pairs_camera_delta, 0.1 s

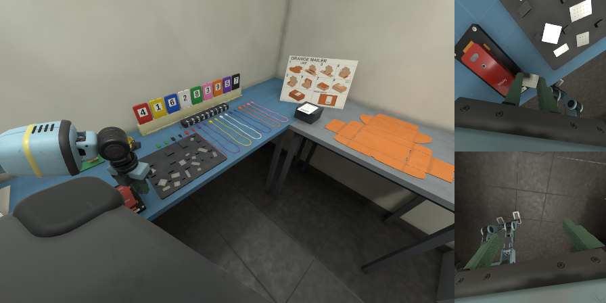R 458 204 130, 0 73 68, 88 32 -35, 110. L -301 131 581, 0 73 68, 98 14 -15, 25. Base. Head 29 43. Camera 1380, 0 -73 -68

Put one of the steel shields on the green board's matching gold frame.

R: position x=-2 y=-1 z=+0 rotation rx=+0.0 ry=+0.1 rz=-0.1 | L: position x=-1 y=+0 z=+1 rotation rx=+0.0 ry=+0.1 rz=-0.1 grip=-3 | base forward=-5 left=+7 turn_left=+0.8
